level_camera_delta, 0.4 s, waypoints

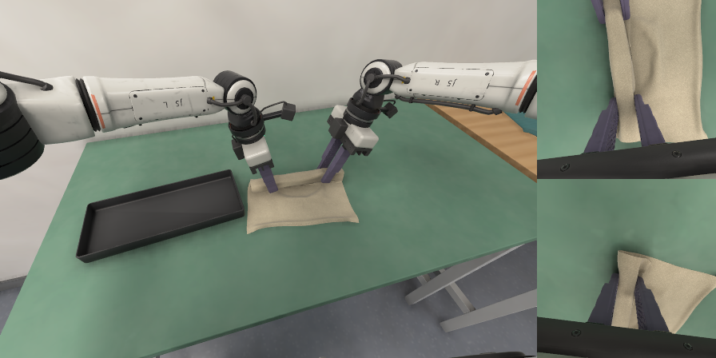R 150 435 415, -26 96 -6, 22 0 -98, 26. L 6 434 383, 25 97 6, 22 0 -98, 26. Base. Camera 453, 0 74 67, 100 0 0

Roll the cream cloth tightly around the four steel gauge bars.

R500501500501501499522 L500502500500500501522 B500500500
